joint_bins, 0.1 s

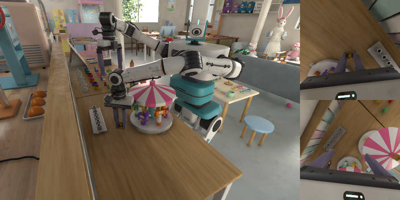R joints 123 37 -103 82 -65 101 -67, 490 -218 269, 0 0 -100, -93 -38 0, 128. L joints 105 -2 -124 53 -57 73 90, 569 18 57, 1 0 -100, 70 -71 0, 26. Torso joints 299. Base. Camera 826 596 549, -53 -70 -48, -81 59 2

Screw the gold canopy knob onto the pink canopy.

128 128 128 128 128 128 128 255 137 141 127 142 128 130 131 1 128 128 128 128
